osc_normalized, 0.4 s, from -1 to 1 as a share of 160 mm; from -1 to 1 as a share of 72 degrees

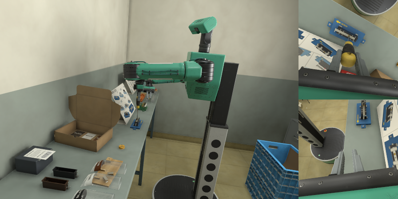R 443 -407 162, -15 73 -67, 98 20 -1, 19. L 488 -86 230, 0 -1 -100, -30 95 -1, 31. Base. Camera 243 1293 623, 11 -96 -27, -99 -14 9

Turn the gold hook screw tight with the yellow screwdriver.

[0.000, 0.000, 0.000, 0.000, 0.000, 0.000, 0.66, -0.006, -0.013, 0.000, 0.001, 0.004, -0.708, 0.61, 0.000, 0.000, 0.000]
